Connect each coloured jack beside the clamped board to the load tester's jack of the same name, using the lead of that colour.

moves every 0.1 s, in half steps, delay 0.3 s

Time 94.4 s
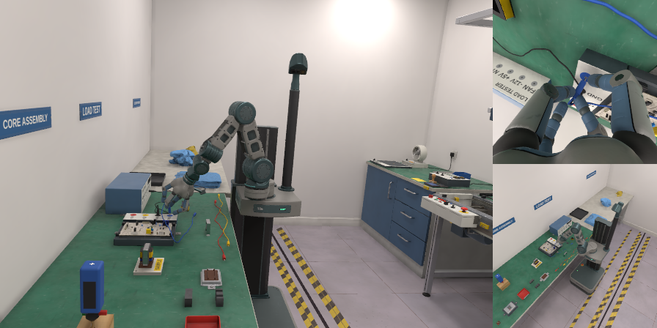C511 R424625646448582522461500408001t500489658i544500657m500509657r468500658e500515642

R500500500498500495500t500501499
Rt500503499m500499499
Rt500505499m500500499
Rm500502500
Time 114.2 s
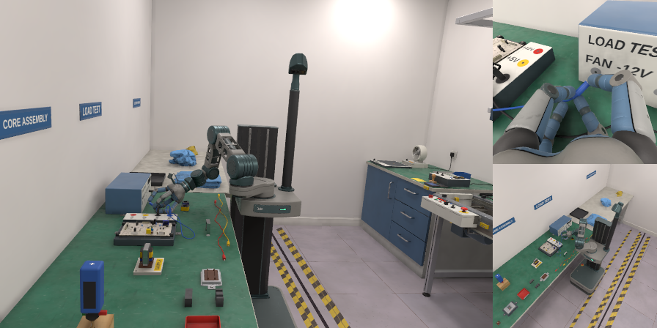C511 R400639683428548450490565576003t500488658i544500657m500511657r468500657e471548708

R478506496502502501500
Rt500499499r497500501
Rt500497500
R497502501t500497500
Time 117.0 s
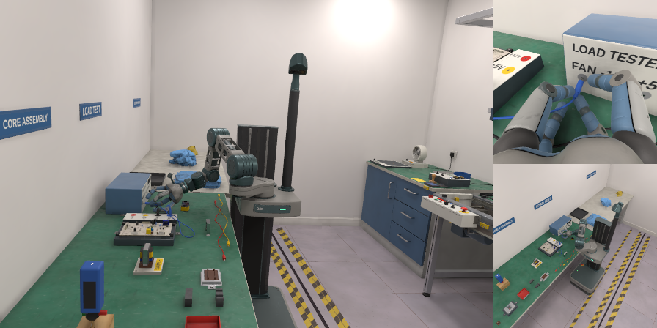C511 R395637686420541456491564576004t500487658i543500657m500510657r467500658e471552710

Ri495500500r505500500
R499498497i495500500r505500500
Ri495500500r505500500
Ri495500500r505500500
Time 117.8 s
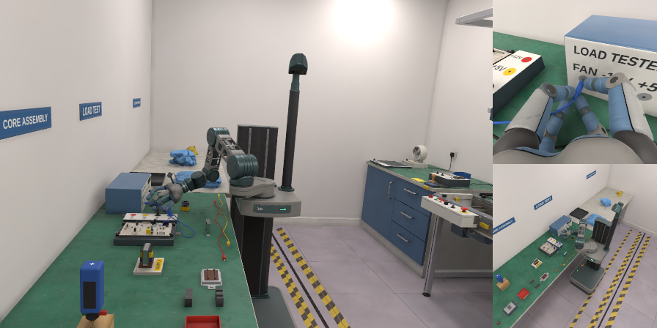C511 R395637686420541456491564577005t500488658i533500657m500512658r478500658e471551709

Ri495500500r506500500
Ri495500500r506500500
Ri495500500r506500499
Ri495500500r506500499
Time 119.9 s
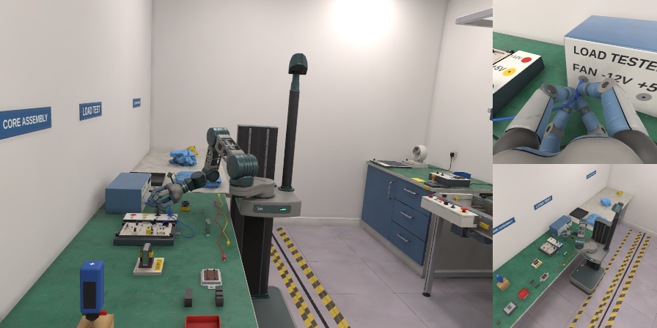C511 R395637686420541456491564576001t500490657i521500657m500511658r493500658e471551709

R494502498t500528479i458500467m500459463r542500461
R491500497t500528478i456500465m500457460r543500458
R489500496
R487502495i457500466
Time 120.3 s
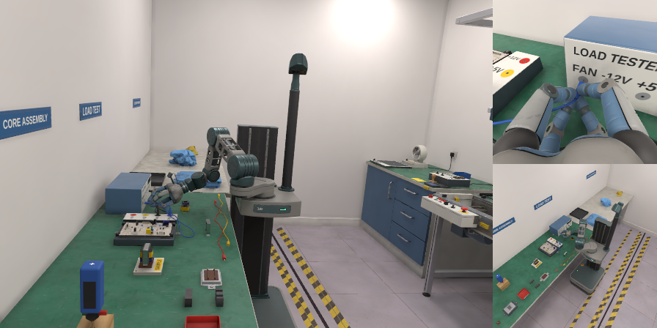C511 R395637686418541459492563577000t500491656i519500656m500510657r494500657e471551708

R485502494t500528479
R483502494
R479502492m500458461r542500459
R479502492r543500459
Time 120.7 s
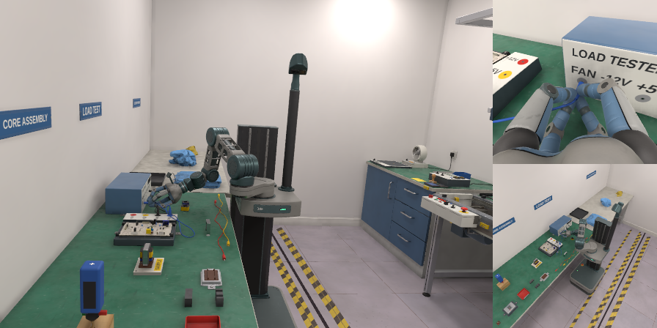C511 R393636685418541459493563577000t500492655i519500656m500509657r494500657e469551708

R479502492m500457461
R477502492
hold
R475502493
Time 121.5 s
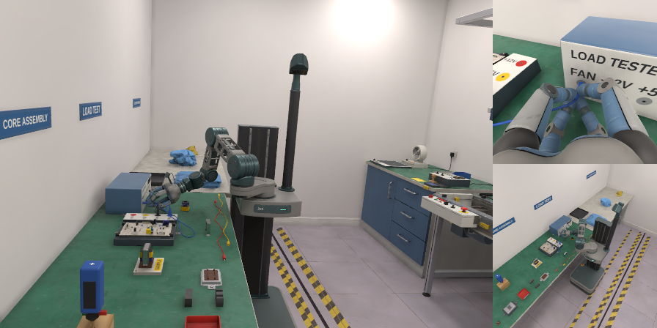C511 R392636685418541459493563577000t500492655i518500656m500510657r494500657e468551707

R497500497
R501500498
hold
R501500498
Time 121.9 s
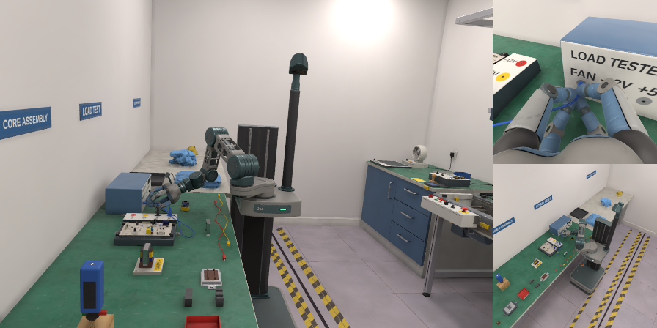C511 R392636685418541459493563577000t500492655i518500656m500509657r494500657e469551707

hold
hold
Rt500525482i461500471m500460466r539500464
Rt500511492i475500486m500478483r521500482
R500500500t500494500i495500498m500501497r496500496
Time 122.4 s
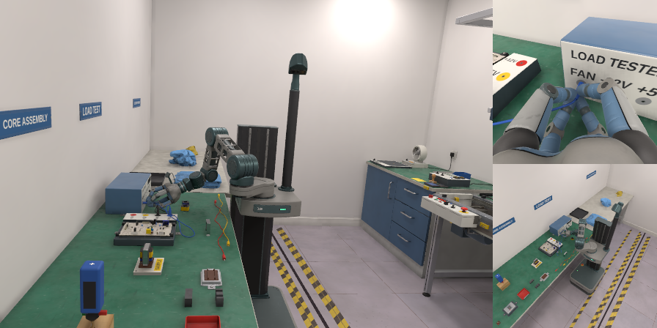C511 R392636685418541459493563577000t500492655i518500656m500510657r494500658e469551707

Rt500487502i502500501m500511501r485500500
Rt500487502i502500501m500513501r483500501
Rt500491502m500512502r485500502
R500500500t500498501i502500501m500504501r495500501
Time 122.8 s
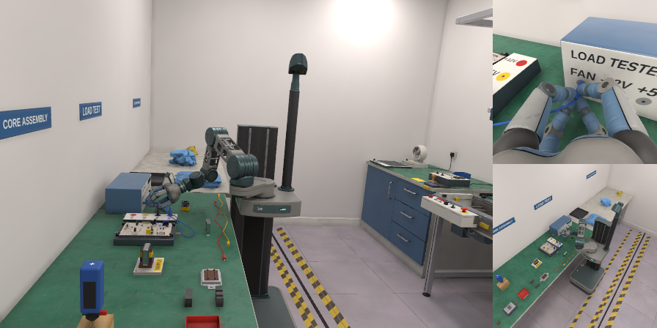C511 R392636685419541459492563577008t500486656i519500656m500513656r488500656e469551707

Ri502500501r500500501
Rm500498500r503500500
R502500501i500500501
R506498502i499500500
R513496505
R523494506
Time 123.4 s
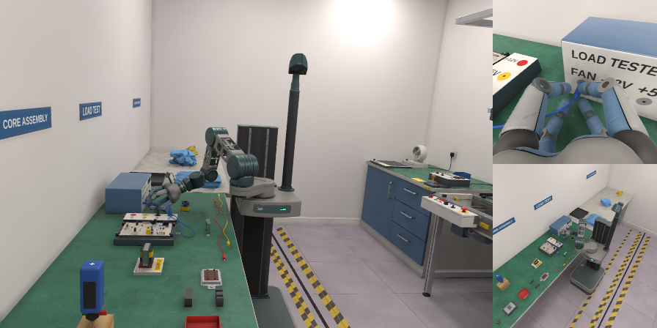C511 R392636685419541458492563577024t500478658i522500658m500522658r478500658e469551707

R536492511
R544490514
R544488514
R541490511
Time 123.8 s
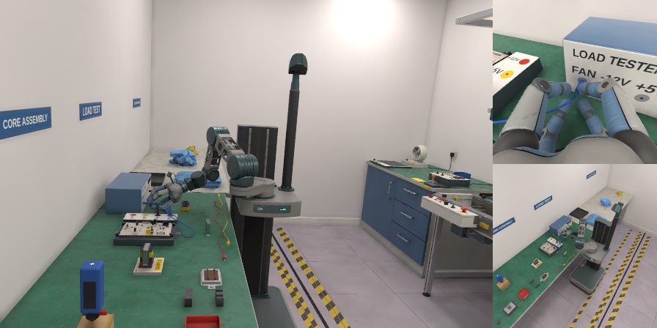C511 R396636686419541459492563577024t500478658i521500658m500521657r479500657e473549709

R536492511
R526494510
hold
Re497498508
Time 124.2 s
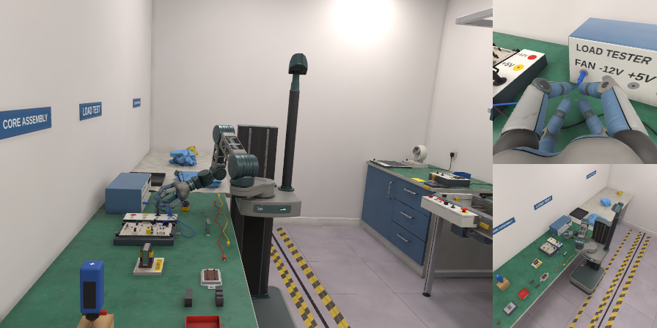C511 R405633689419541459493563577024t500478658i521500658m500521657r479500657e480547711

hold
hold
R517482489501492496500e503474499
R534464476505484493500e516444480
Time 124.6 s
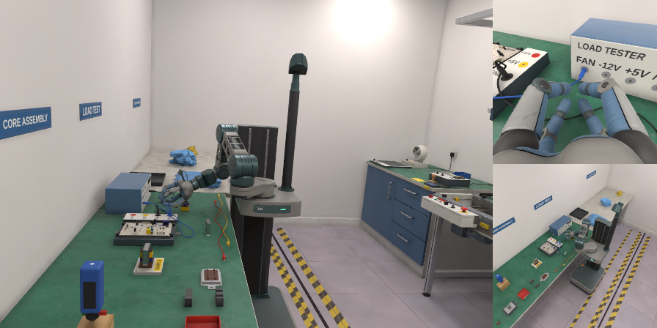C511 R407633690419541459492563577024t500478658i521500658m500521657r479500657e481546712

R553448460510472489500e522422457
R569442440516460487500e527410433
R578442426520448482500e524410411
R583446420525440479500
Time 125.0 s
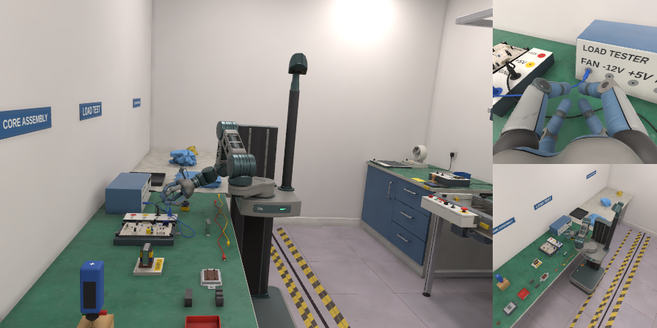C511 R412628687423545454489562578024t500478658i521500658m500521657r479500657e483537708

R586452412532432478500
R587460408536424477500
R588470405542420479500
R589478403547420483500
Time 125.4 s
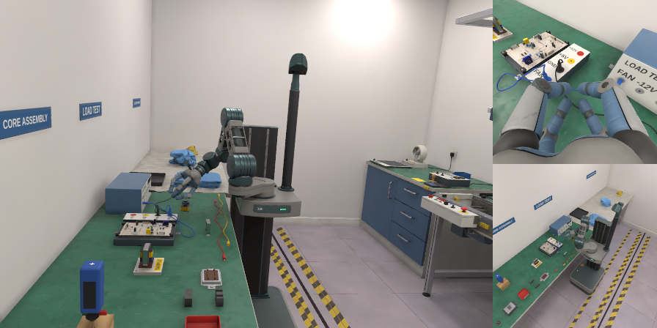C511 R429617671450561439467552579024t500478658i521500658m500521657r479500657e489520686

R590486401549422488500
R590494399550424493500
R590504399549428499500
R592514400545434504500
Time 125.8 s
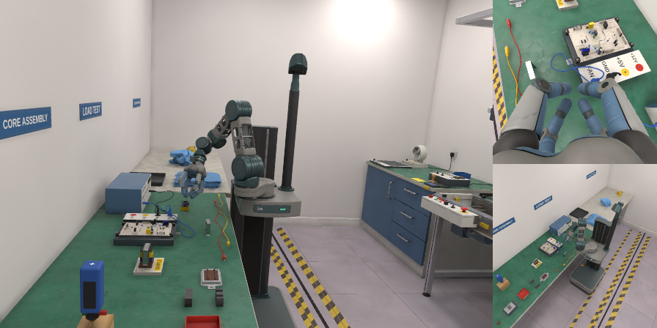C511 R448612652493584446432535564024t500478658i521500658m500521657r479500657e502513662

R592522400541442509500
R591532403536448511500
R590542407531456514500
R586550412524464515500
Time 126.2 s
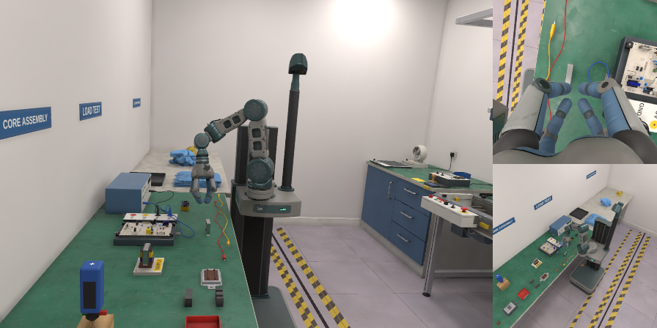C511 R468615632512597479407519532024t500478658i521500658m500521657r479500657e521512649

R576554421519472513500
R563554434513478511500
R543548452506486507500
R527538472502492505500
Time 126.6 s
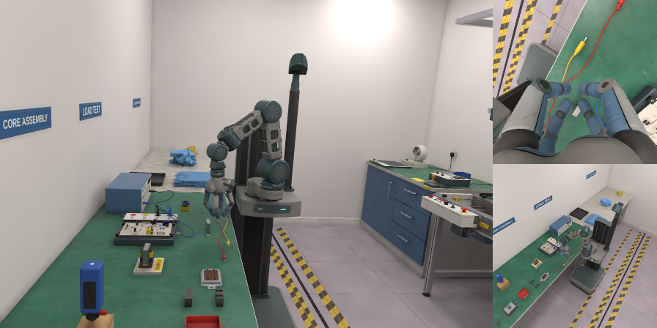C511 R486624613505600503400505505024t500478658i521500658m500521657r479500657e528513642

R513522488501496503500
hold
hold
hold
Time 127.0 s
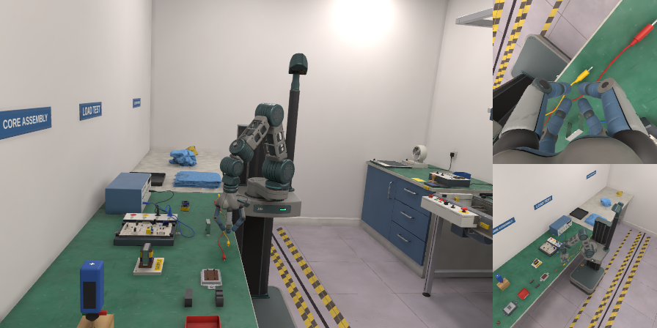C511 R494633605500600509400500496024t500478658i521500658m500521657r479500657e528516635

hold
Ri508500499m500501500r491500500
hold
Ri508500499r490500500
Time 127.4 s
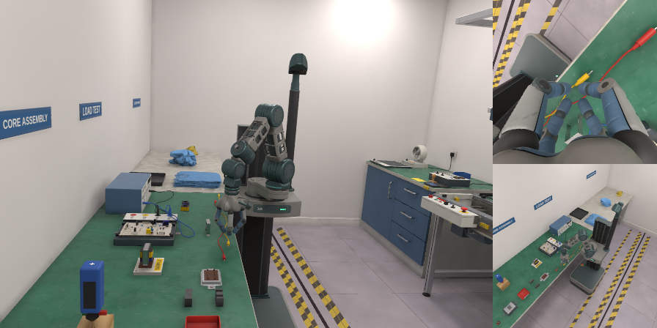C511 R494633604500600509400500496024t500478658i521500658m500521657r479500657e528516635

Ri510500500
Ri512500500
Ri512500501
hold
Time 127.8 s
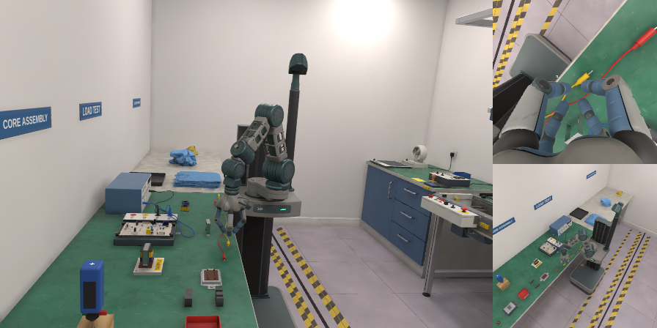C511 R494633605500600509400500496024t500478658i531500657m500522657r469500657e528516635

hold
Ri502500500
hold
hold
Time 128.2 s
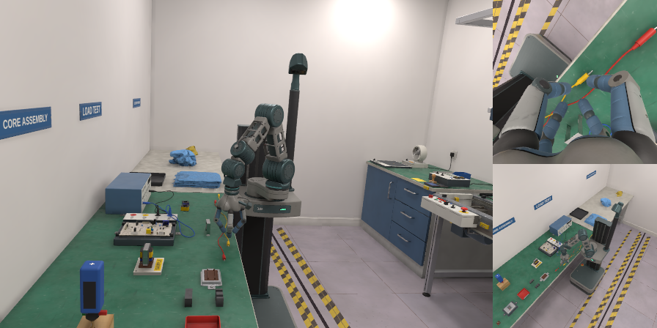C511 R494633605500600509400500496024t500478658i543500658m500522657r467500658e528516635

R498518499
R497536497
R495542496
R497538497500498500500
R500528500
R500520500
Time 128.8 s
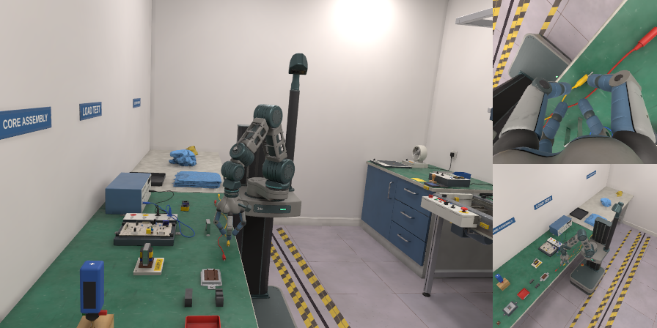C511 R494638604500600509400500496024t500478658i543500658m500522657r467500657e525518631

hold
R501508503
hold
hold
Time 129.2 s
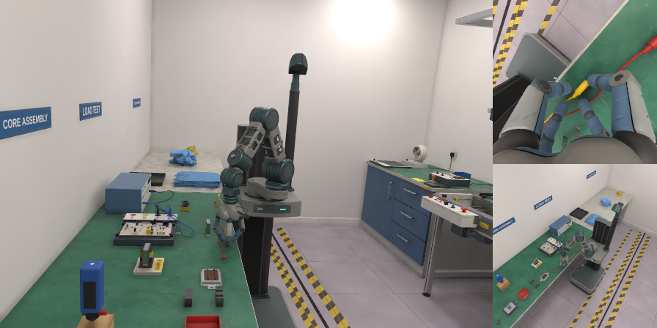C511 R493643604500600508400500495024t500478658i544500657m500522657r468500657e522520629

hold
Rt500504501m500497500
hold
Rt500504501
Rt500505500m500497500
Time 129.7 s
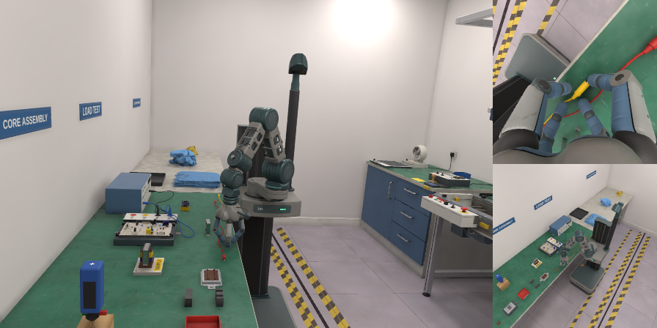C511 R493643604500600508400500495024t500479658i544500657m500522657r468500657e522520629

Rt500506499
Rm500497500
Rm500497500
Rt500502499
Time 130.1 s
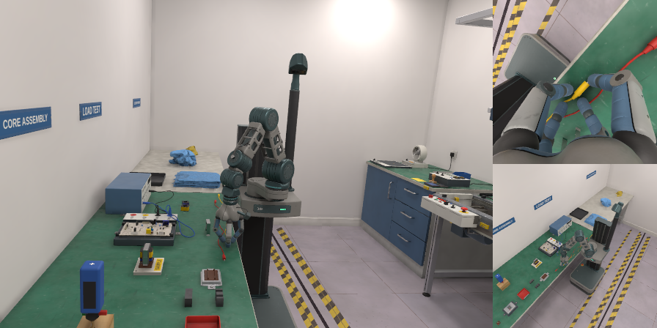C511 R493643604500600508400500495015t500485659i544500657m500518657r468500657e522520629

Rt500503498m500497500
Rt500504498m500497500
Rm500497499
Rm500496499
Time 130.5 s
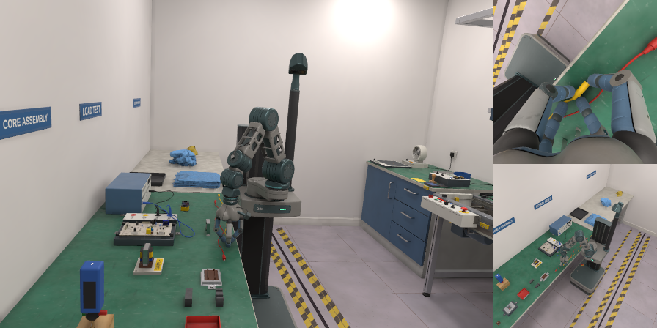C511 R493643604500600508400500495008t500488658i544500657m500515657r468500657e522520629

Rt500502499m500496499
Rt500501500m500496499
Rm500495498
Rt500501500m500494497
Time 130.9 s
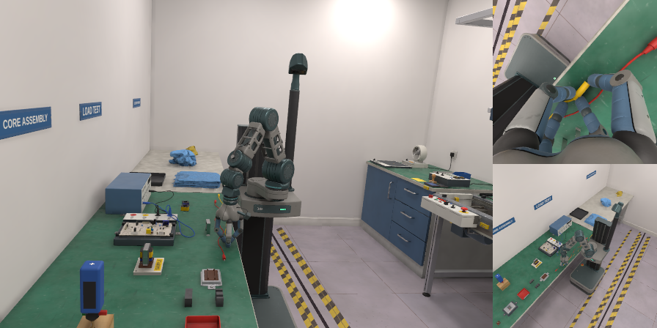C511 R493643604500600508400500495005t500489657i544500657m500513658r468500657e522520629

Rt500501499m500494497
Rm500494497
Rm500494497
hold
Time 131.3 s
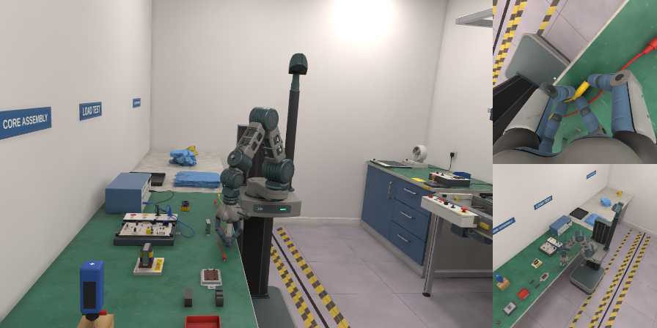C511 R493643604500600508400500495005t500488658i544500657m500512657r468500657e522520629

hold
hold
hold
R499490502
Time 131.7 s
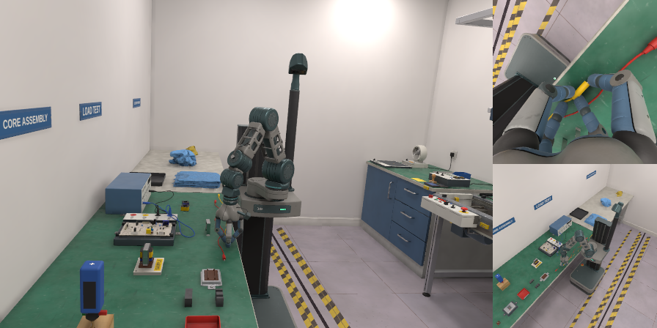C511 R493643604500600508400500495004t500487658i544500657m500511657r468500657e522520629

R500476500
R498464499t500501500m500495498
R500462500t500503499
R500474500t500504499m500494497
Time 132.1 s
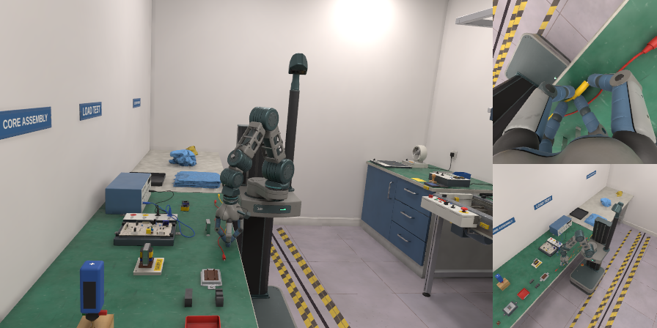C511 R493641604500600509400500495004t500487658i544500658m500511657r468500657e524519630

Rt500506498m500494497
R500498500t500507497
Rt500507496
hold
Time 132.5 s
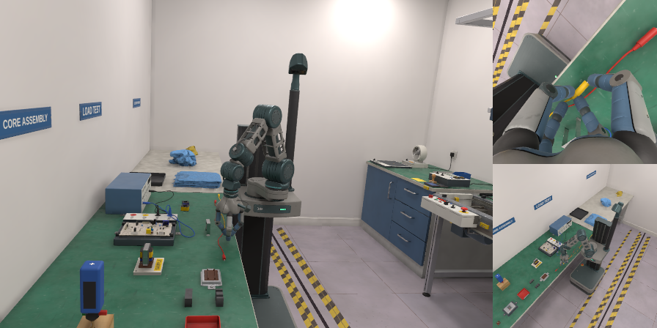C511 R493636604500600509400500495004t500487658i544500658m500510657r468500657e526517633

R499486504
R497460509
R495432526
R491412548
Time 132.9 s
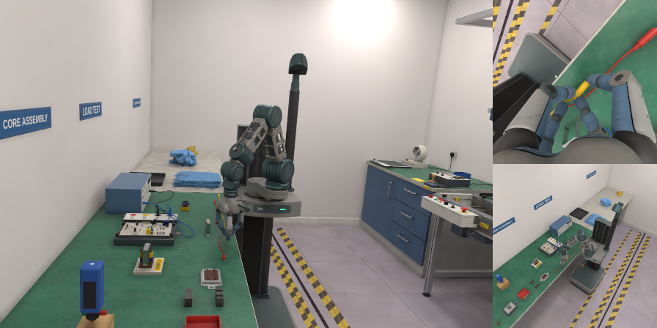C511 R493635604500600509400500495003t500489657i544500658m500511657r468500657e527517633

R486406567
R481406580503498499500
R478412590504496500500
R476418595506494502500
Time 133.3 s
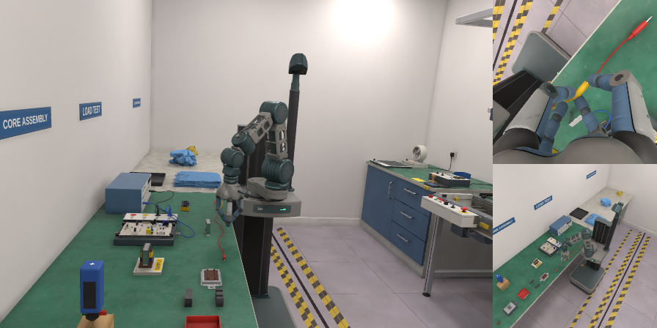C511 R491618613499600508400500495003t500489657i544500658m500511657r468500657e536512646

R472424598508492503500
R465430600509490503500
R455434599513486505500
R448438596515482506500
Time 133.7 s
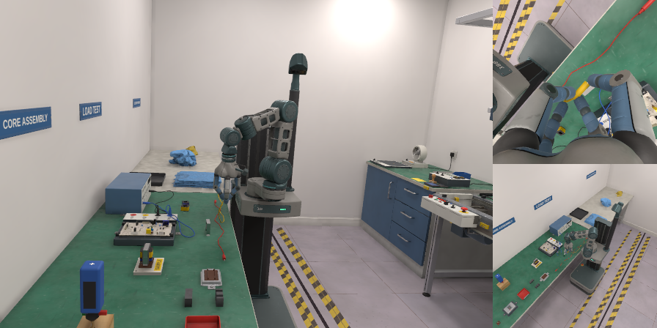C511 R486601632497599510400498490003t500489657i543500658m500511657r468500657e548512656

R435444589519480507500
R416452578521476508500
R399462561523472508500
R386474543524468511500
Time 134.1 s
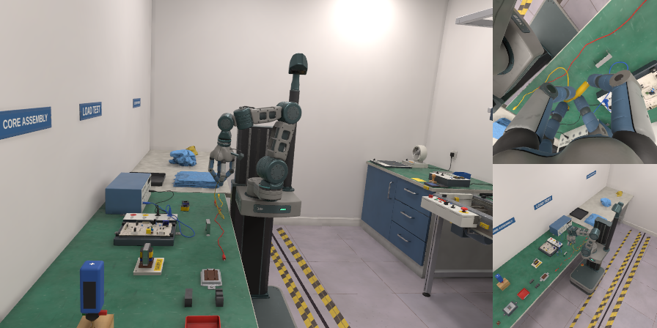C511 R476588652492598518402495478003t500489657i543500658m500511657r468500657e548513655

R378486525526468512500
R375496509526468512500
R373508498523466513500
R374518488523468513500
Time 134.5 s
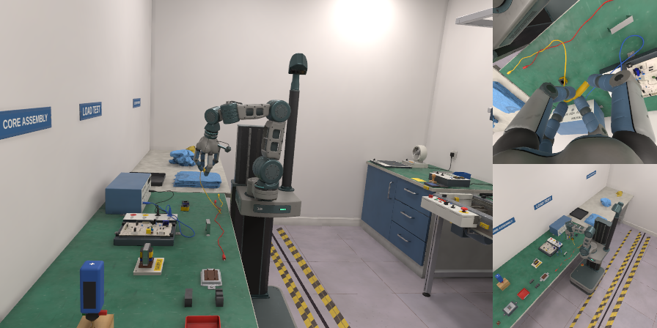C511 R453581661481594529410494457003t500489657i543500658m500511657r468500657e533511651

R377528480521470512500e417514470
R380540473517472511500e416522467
R386550469516476510500
R391560466514480509500
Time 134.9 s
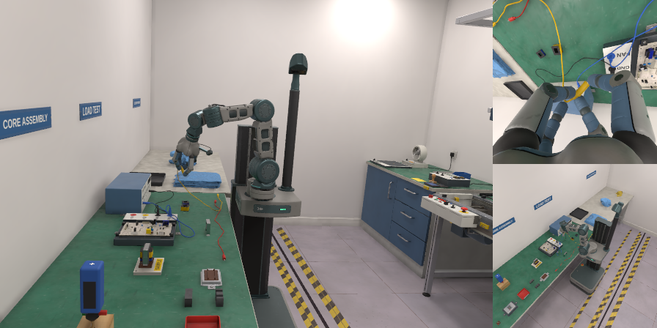C511 R427584660467587537422497438003t500489657i543500658m500511657r468500657e515513645

R396570459510482508500
R406580459508486507500
R426590464506490507500
R449600471503492503500
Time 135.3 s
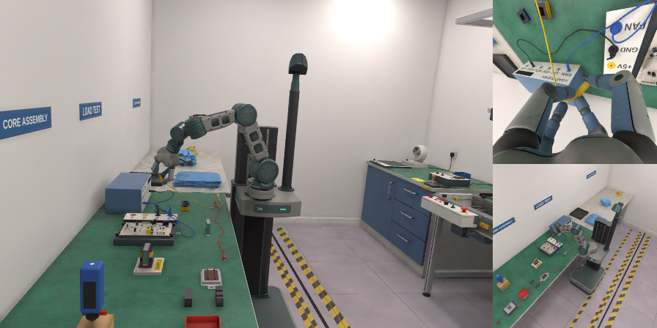C511 R405596653457581540431500427003t500489657i543500658m500511657r468500657e496519638

R473594481501494503500
R488576491
R497550497
hold
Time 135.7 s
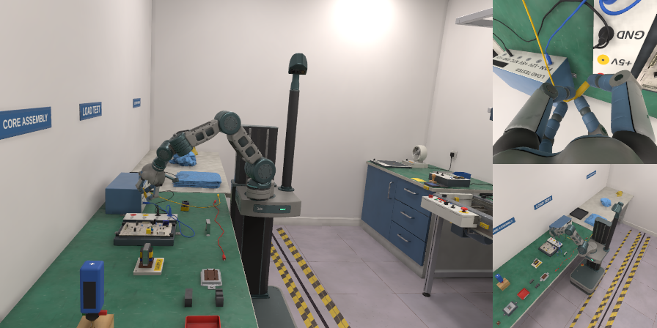C511 R393615647454579540435501424003t500489657i543500658m500511657r468500657e482528633

R500506500
hold
hold
hold
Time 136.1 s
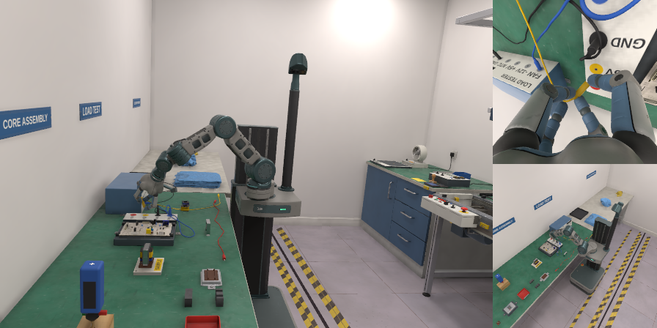C511 R393621647453579540436500423003t500489657i543500658m500511657r468500657e480531632

R499516502501498503500
R496530505503498503500
R497530503
R499520502
hold
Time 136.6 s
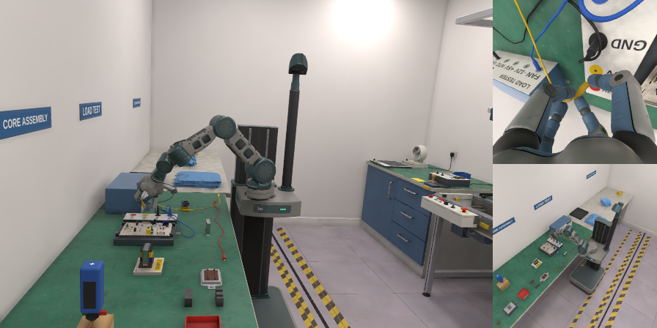C511 R393624647451578540436500423003t500489657i543500658m500511657r468500657e479532632

hold
R500502500
hold
hold
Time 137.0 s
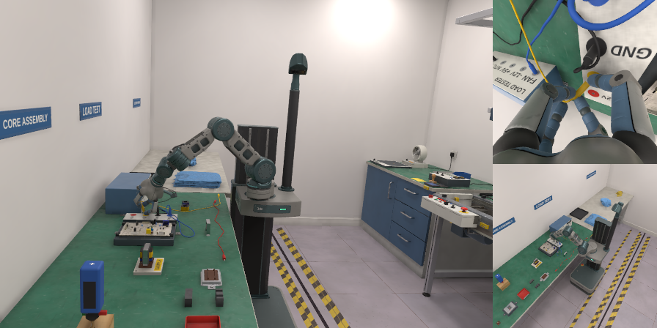C511 R392627648451577540436500423003t500489657i543500658m500511657r468500657e478533631

R501498498501500503500
R501494498503500503500
R501496498503500503500
R501500498
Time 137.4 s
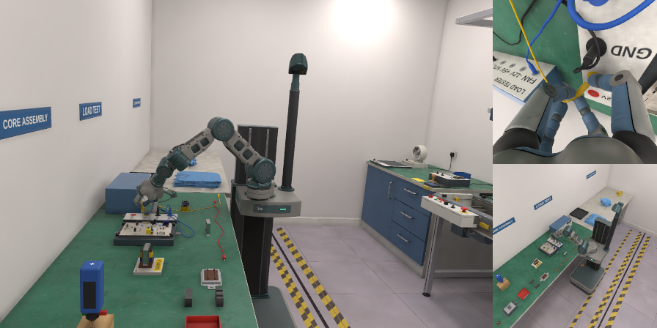C511 R392627648451577540436500423003t500489657i543500658m500511657r468500657e478533631

R503504497
R506504496
R509500493
R512496490
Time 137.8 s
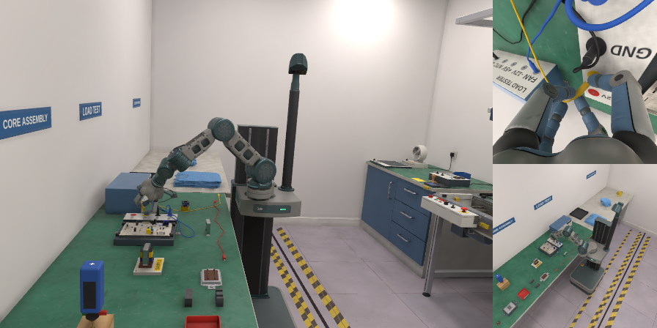C511 R393626647450576542436500423003t500489657i543500658m500511657r468500657e478534630

R516492487497500497500
R516494487495500492500
R512496490491500488500
R509498493491500488500
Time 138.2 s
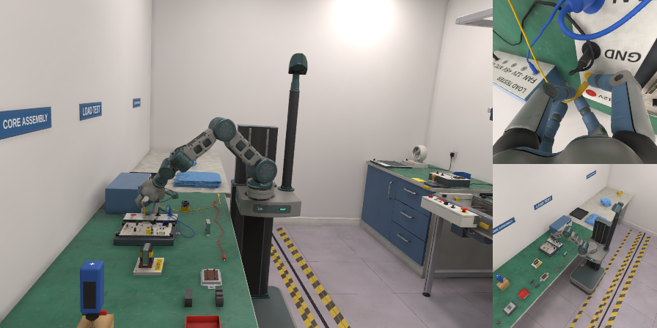C511 R395626645450576541436500423003t500489657i543500658m500511657r468500657e480533630

R505498498490500488500
R501498498488500487500
R497500501488500487500
R499500502490500488500
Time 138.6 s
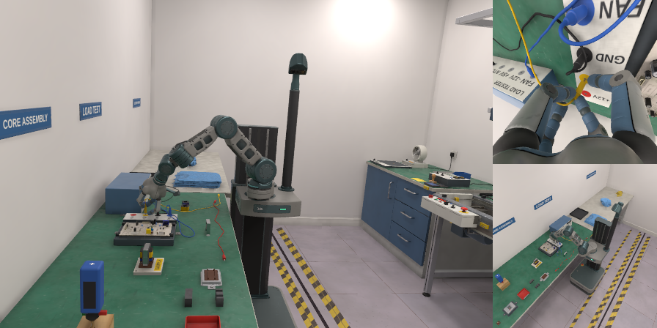C511 R397625643457583536436500423003t500490657i543500658m500511657r468500657e481530632

R500500500
R500500500497500497500
hold
hold
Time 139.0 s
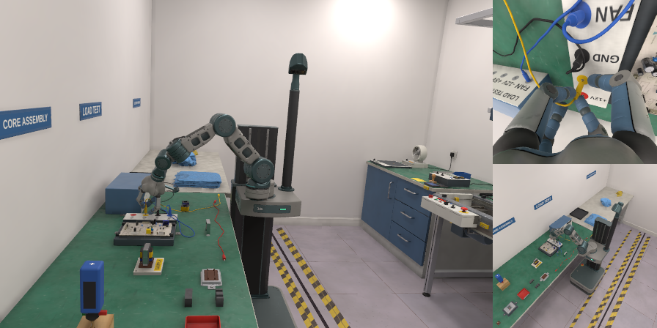C511 R397625643463588530436500423002t500490657i543500658m500511657r468500657e479529635

hold
Rt500498501i498500500m500498499r501500500
Ri495500500m500501500r505500500
Ri495500500m500501500
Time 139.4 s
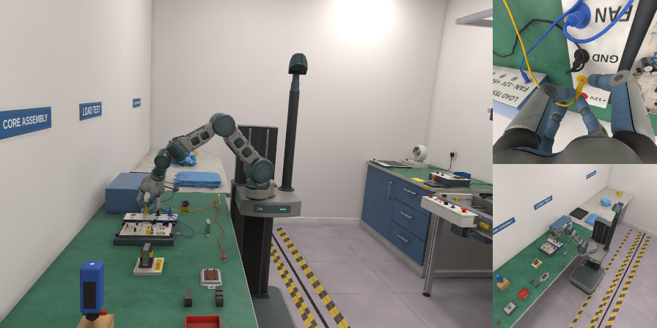C511 R397625643464588530436500423002t500490657i543500658m500511657r468500657e479529635

Ri495500500m500499500r505500500
Ri495500500m500499500r505500500
Ri495500500r505500500
Ri495500500r505500500
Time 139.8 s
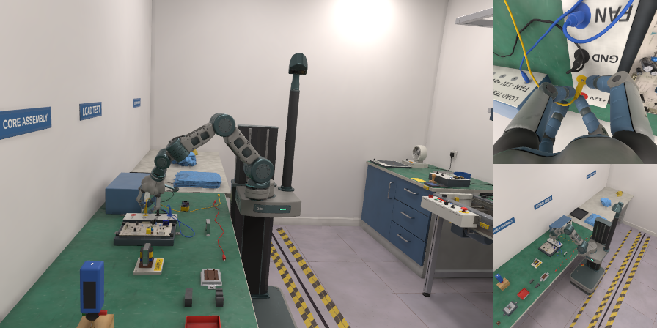C511 R397625643464588530436500423005t500488657i538500658m500512658r472500657e479529635

Ri495500500r505500500
Ri495500500r505500500
Ri495500500r505500500
Ri495500500r505500500
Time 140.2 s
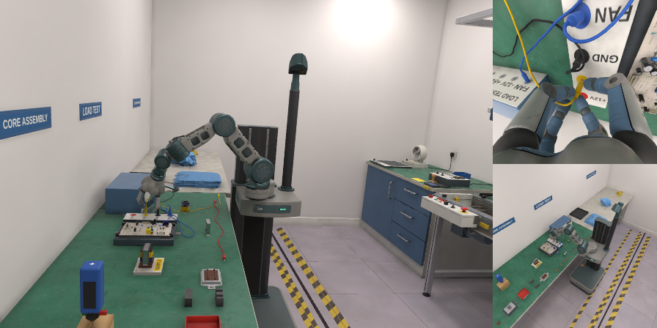C511 R397625643464588530436500423005t500488658i532500658m500512658r478500657e479529635

Ri495500500r505500500
Ri495500500r505500500
Ri495500500r505500500
Ri495500500r505500500
